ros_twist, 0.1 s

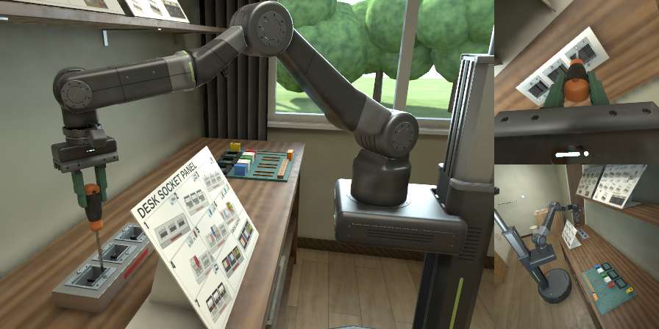R 673 365 235, 0 0 -100, 54 84 0, 31. Base. Camera 216 979 541, 20 -93 -32, -98 -21 0

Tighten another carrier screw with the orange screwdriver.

twist: {linear: {x: 0.037, y: -0.005, z: 0.001}, angular: {x: 0.00, y: 0.01, z: 2.04}}
gripper: {position: 0.021}
cmd_vel: {linear: {x: 0.000, y: 0.000}, angular: {z: 0.00}}
